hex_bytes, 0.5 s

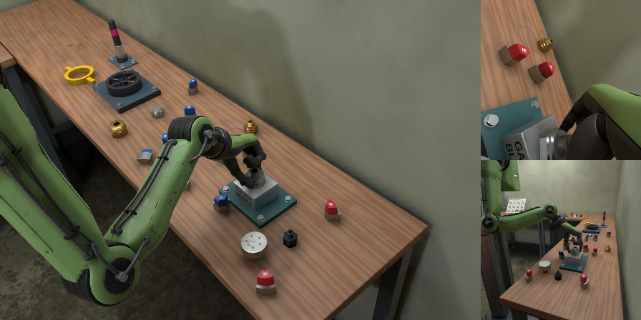R -33 675 705, 38 91 -16, 40 0 92, 21, tips 14 22 124, 16 73 125, 6 44 72, -10 40 64. Camera 1598, -6 66 75, 100 9 0

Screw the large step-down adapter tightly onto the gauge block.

7F180A7FF92FA24B6EEDA8208247F68007EE7F88018027C58008077C5
